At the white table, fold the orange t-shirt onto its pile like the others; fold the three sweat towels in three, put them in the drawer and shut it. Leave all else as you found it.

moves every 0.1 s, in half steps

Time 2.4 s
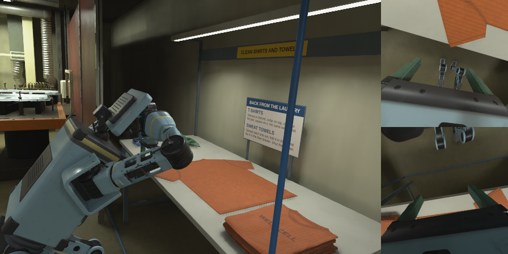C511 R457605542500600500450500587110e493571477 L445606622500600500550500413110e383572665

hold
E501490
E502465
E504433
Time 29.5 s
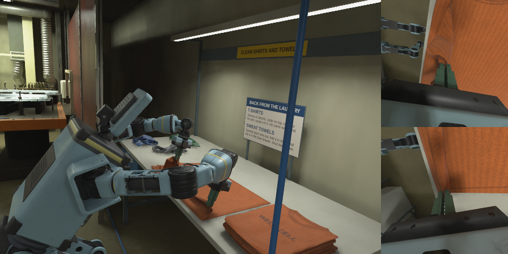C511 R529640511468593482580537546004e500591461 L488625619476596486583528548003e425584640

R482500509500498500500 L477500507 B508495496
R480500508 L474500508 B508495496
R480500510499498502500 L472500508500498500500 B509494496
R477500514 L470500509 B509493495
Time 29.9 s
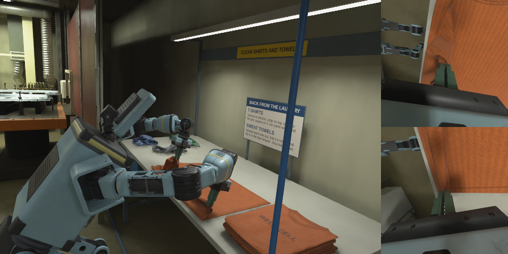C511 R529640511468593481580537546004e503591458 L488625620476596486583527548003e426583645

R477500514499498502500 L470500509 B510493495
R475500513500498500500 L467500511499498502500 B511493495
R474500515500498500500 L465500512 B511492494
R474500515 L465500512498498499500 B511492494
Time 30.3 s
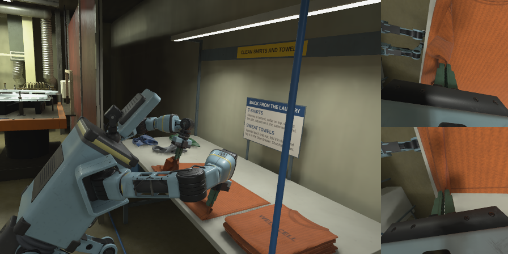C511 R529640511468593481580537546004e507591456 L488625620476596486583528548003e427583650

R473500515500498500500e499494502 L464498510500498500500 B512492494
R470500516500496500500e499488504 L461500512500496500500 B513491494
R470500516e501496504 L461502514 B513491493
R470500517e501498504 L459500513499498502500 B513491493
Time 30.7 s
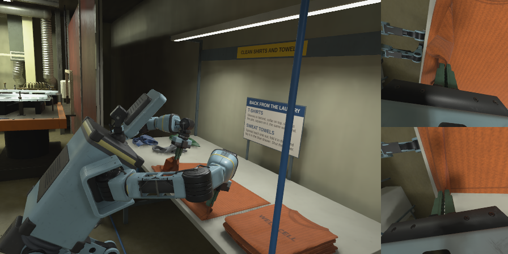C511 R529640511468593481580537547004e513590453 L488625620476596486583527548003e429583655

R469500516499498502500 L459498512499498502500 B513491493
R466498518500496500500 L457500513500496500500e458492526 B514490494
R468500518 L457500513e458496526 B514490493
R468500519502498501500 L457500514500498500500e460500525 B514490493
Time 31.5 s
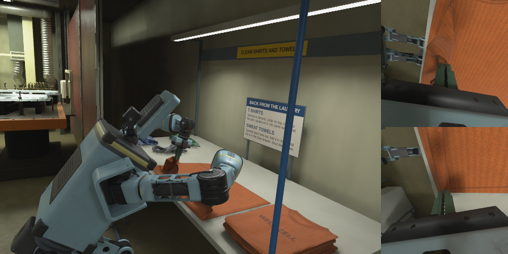C511 R529640511467593482580537546004e525589448 L488625620476596486583528548003e432583662

R465500517500496500500 L456500514500498500500 B514490493
R465498519 L454500514498496500500 B514490493
R469500518500498502500 L458500513 B514490493
R470500518 L459500512500498502500 B514491493
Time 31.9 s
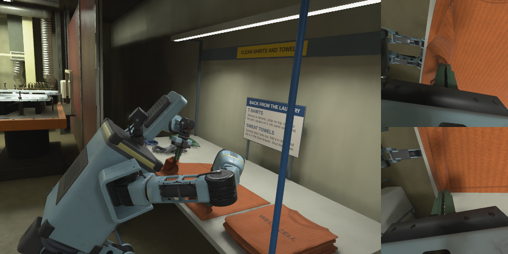C511 R529640511467593481580538546004e531588446 L488625620476596486583527548003e433585664

R468500518500496500500 L459500512500498502500 B514491493
R468500518 L458500514500496500500 B514491493
R468500516 L458500514 B513491494
R470500517500498502500 L461500513 B513491494
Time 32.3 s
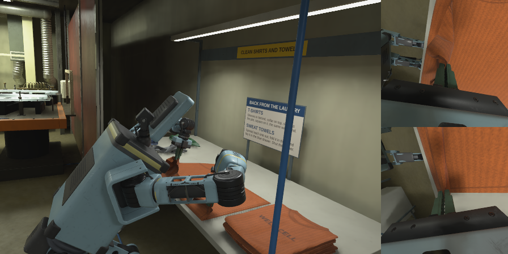C511 R529640511468593481581537546004e537588446 L488625620476596486583527548003e435587666

R470500517e501490514 L461498511500498502500e464502509 B513491494
R473500515500496500500 L463500512e460500509 B512491494
R475500514 L465500512500498500500 B511492494
R473498514500498500500 L466498510500498500500 B511492494
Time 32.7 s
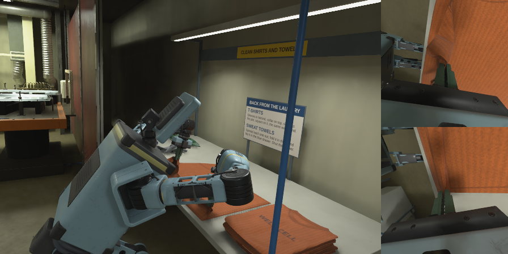C511 R529640511468593481580537546004e543586445 L488625620476596486583528548003e435588666

R475500514 L468500509500498500500 B511493494
R478502513500498500500 L472502510500498502500 B510493495
R478500513 L472500510500498502500 B510494495
R478498511500498500500 L472498508500498500500 B509494496
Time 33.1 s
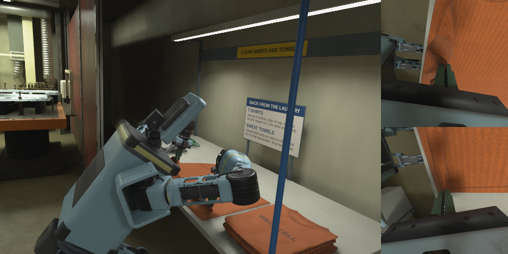C511 R529640511468593481581537546004e548586445 L489625620476596486583528548003e437590666

R482500511 L474500508 B508494496
R482500509500498502500 L476500509500498500500 B508494496
R483500508 L479500507 B507495496
R487500508 L481500505500498500500 B506496497
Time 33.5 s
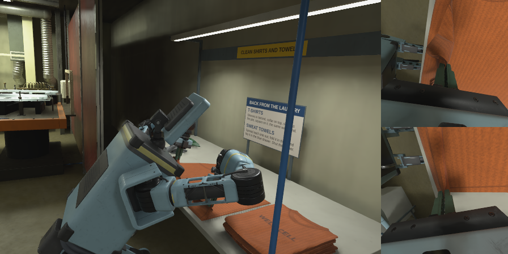C511 R529640511467593481580538546004e551585445 L489625620476596486583528548003e437591666

R487500508500498500500 L481500505 B505497497
R487500506 L485500504 B505497498
R491500505 L489500505 B504497498
R494500503 L492500503 B503497498
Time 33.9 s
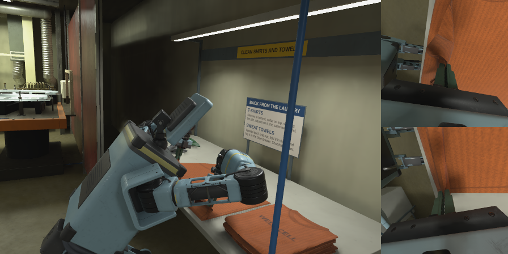C511 R529640511468593481580537546004e554585445 L489625620476596486584527548003e437593665

R494500503 L492500501 B503498499
L494500501500498500500
L498500502 B501500500
R498500500
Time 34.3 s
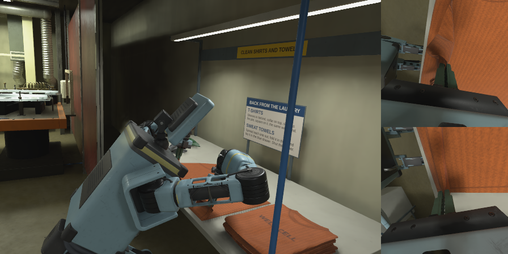C511 R529640511467593481580538546004e555585445 L489625620476596486583528548003e437593665

hold
R500500500 L500500500
hold
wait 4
R504502503497500504500 L508506503497504504500
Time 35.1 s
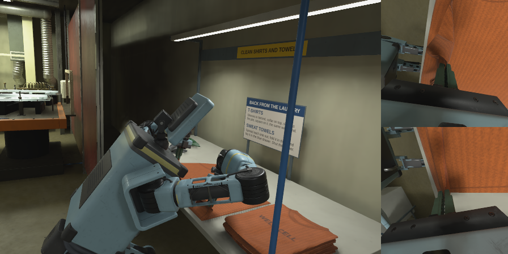C511 R529640511467593481580537546004e555585445 L489625620476596486583527548003e437593665

R506506503497500508500 L515514508493506507500
R509508505495500509500 L521520511491508509500
R509508505495500509500 L521522513489510509500
R509508505493500509500 L521522513489512509500
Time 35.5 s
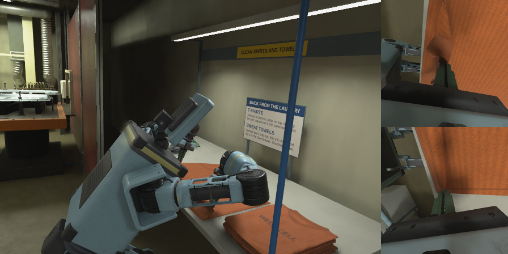C511 R531641512463590479578543545004e556587448 L492628621471594483584534542003e441594665

R509508505492498511500 L521524513489512511500
R509508505494498511500 L521526513489512511500
R509510505494500511500 L521528511489512511500
R508510503492500511500 L519528511489512511500
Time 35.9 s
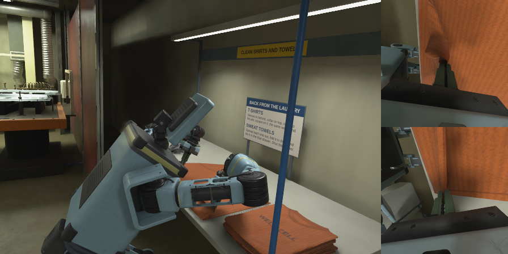C511 R533643513455585474574552543004e557590451 L497634624461589477584545530003e447596665

R508510503493500509500 L519530511489512509500
R507510505495500509500 L517528510489510509500
R507510505495500509500 L515528508489508509500
R508510503495500509500 L513528508489508507500
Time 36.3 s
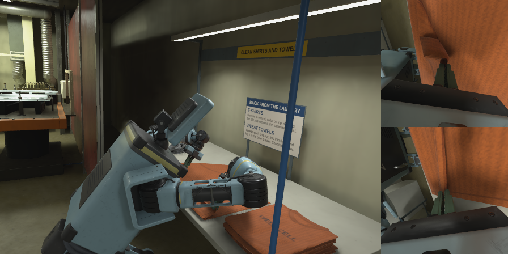C511 R535646514449581471570559540004e558593454 L501641626452584472582553519003e452598664

R506508503495500507500 L511526508489508507500
R504508503495500507500 L509522505491506507500
R504506503497500506500 L508518503493506505500
R502504500 L506510503e510498497
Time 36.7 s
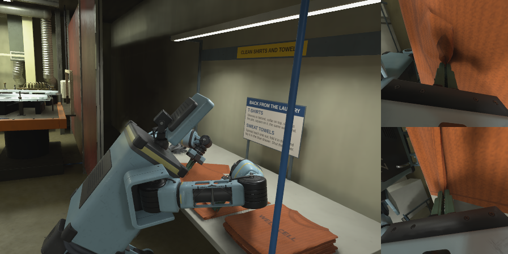C511 R536647515445577468567564539004e558595457 L503645627448580469581558512003e456601664

Le504494499
L500500500500500500500
hold
hold
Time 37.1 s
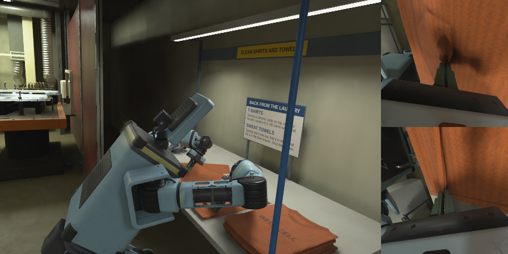C511 R536647515445577468567564539004e558595457 L503646628447579469580558511003e457600663

hold
hold
R506500503 L502500500
R511500506 L504502503
R513500508
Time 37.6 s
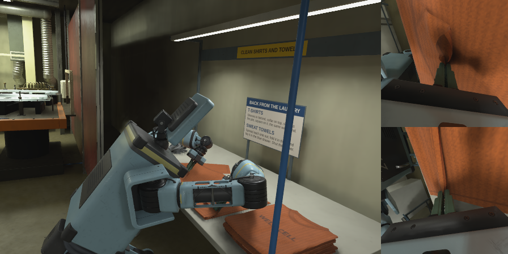C511 R537647515444577468566564539004e558596457 L504646628447579469580558511003e457600663

R511500508500500500518 L502500502500500500519
hold
hold
R500500500
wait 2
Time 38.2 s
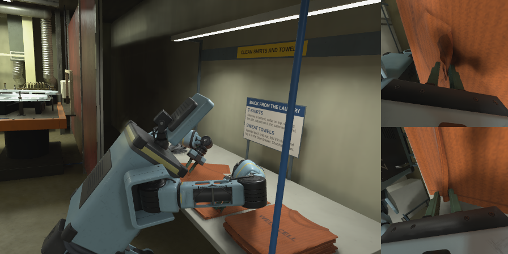C511 R538647516444577468566564539022e559596458 L504646628447579469580558511022e457600663

R511492508 L513492506
R524484513500500498505e498484514 L526482514502498498504
R534478519501500496500e497480520 L536478519504496499500e525478491
R536478519503500496508e497476522 L536478519504496497507e526470489
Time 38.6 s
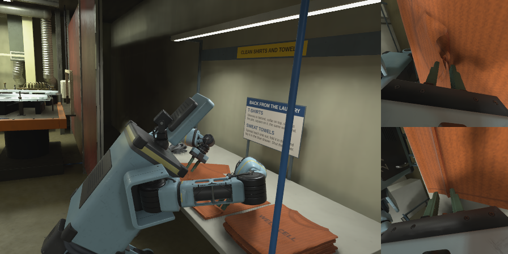C511 R543644519446578469567563539027e558593461 L509643630448580470581558513026e461598662

R536480521505500493500e495476520 L536478517507496495500e522466487
R540478521506500489504 L538478517509494491504e520468488
R540476521508500485500 L538478517511492489500e513470490
R542476522510500483505 L538478517514490488504e513480492
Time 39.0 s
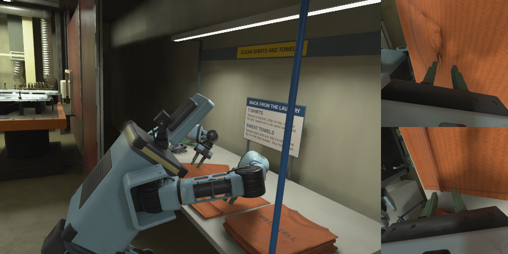C511 R551640523452583472572556541034e557589465 L517638634454584473583552520034e465591660

R544476522511500481500 L538476515514490486500e511486493
R546478522511500481504 L541478513514490486505e511482491
R547480522513500481500 L541482513514490486500e513484492
R549484525513500481503 L544484516516488486503e515484490
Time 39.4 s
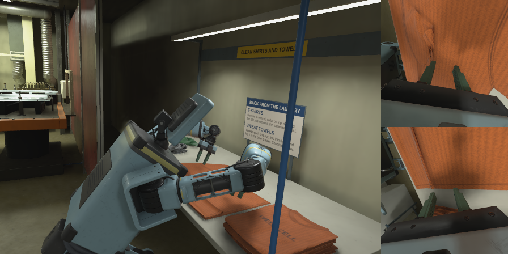C511 R561635528463591479579542545043e556585467 L525633637465591479586540531043e467588658

R551490525511500481500 L546490516514490486500
R553494527511500481500 L548494518514490486500
R553500529510500483500 L552500521512492485500
R555502529508500485500 L555502523510496487500
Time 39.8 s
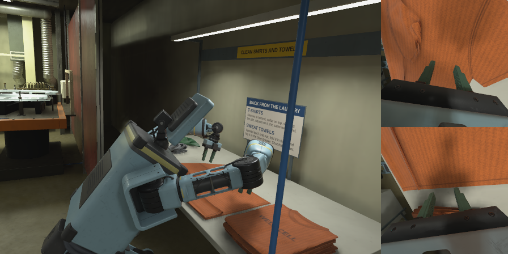C511 R571633533475596486583529548046e556583470 L534632640475596485587529540046e471586655

R557504528508500485500 L557504524510496487500
R557504530508500485500 L557504524510496487500
R555504529508500487500 L557504524508496485500
R553504529508500489500 L557506526508496487500
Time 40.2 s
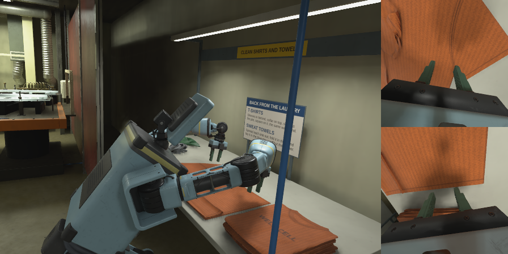C511 R585634539486599492586517549046e555585477 L548633646486599491588517545046e478586652

R553506527508500487500 L557508526508496489500
R553508527508500487500 L557510526508496489500
R549508527506500489500 L555510523508498489500
R545508526505500491500 L551512523508498489500
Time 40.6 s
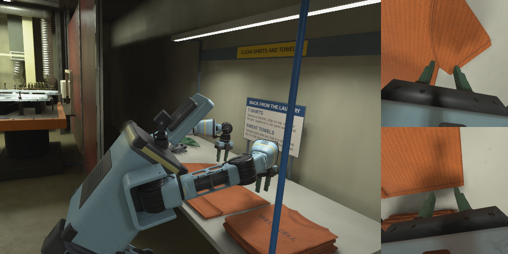C511 R596635545494600497587507550046e554587485 L560635651494600496587507548046e486587646

R543510524505500491500 L547512522508498489500
R538510519505500491500 L542512520507496491500
R521504511 L525508509
R508500503
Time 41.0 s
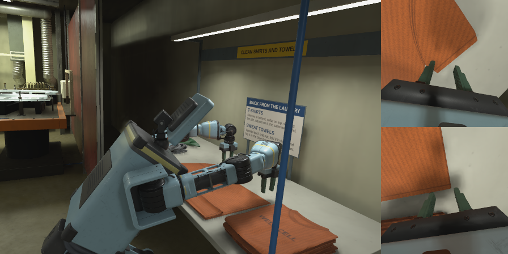C511 R603637549499600500587500550046e552589492 L569637654500600500586500550046e492589642

hold
hold
R502512502 L503510510
R504522503 L507520521
